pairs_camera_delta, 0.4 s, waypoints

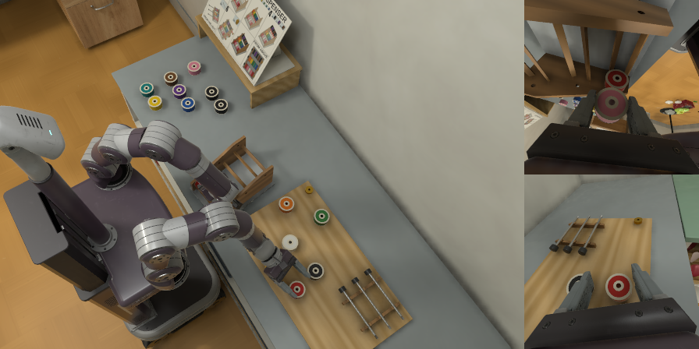R 120 355 1458, 65 69 31, -59 72 -36, 69. L -184 27 1552, -34 -11 94, -76 62 -20, 55. Base. Camera 1548, 2 -43 -90

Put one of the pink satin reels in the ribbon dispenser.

R: position x=+0 y=+0 z=+0 rotation rx=-0.3 ry=+0.1 rz=-0.1 | L: position x=+2 y=+5 z=+1 rotation rx=-1.3 ry=-0.1 rz=+1.1 grip=-9 | base forward=+0 left=+0 turn_left=+0.0
